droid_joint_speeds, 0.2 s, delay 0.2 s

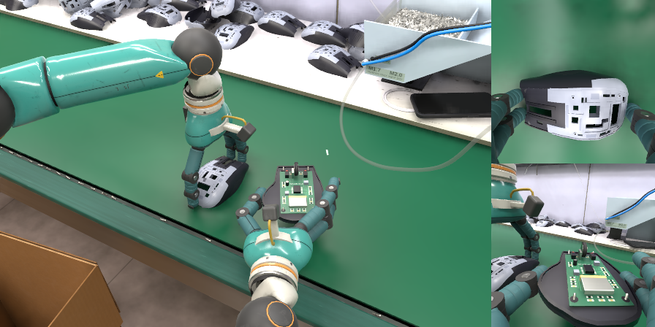R joints 55 36 -40 115 -25 -44 144, 614 -21 71, 91 40 -5, 41 -90 14, 85, tips 0 -35 146, 12 73 147, -12 60 147. L joints 107 43 -65 64 -99 91 -138, 650 132 18, 2 0 -100, -100 2 -2, 110, tips 0 66 146, 12 -62 146, -12 -61 147. Torso joints 333. Camera 118 -303 618, 63 44 -65, 53 -85 -6

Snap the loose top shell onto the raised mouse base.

[0.00, -0.04, 0.01, -0.01, -0.03, -0.04, -0.01, 0.44, 0.000, 0.000, 0.000, 0.000, 0.000, 0.000, 0.000, 0.000, 0.000, 0.04, 0.02, 0.01, 0.02, 0.02, 0.05, 0.01, 0.35, 0.000, -0.015, -0.008, 0.000, 0.013, -0.002, 0.000, 0.011, -0.005, 0.000]
